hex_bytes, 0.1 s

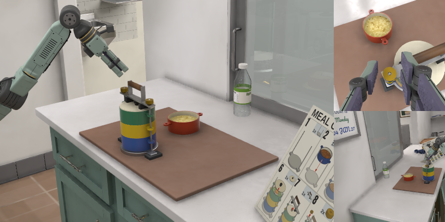R -182 491 1726, 61 78 13, 22 0 -98, 32. Base. Camera 1819, -1 36 93, 100 3 0

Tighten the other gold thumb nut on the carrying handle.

800800800800800800BDC800800800
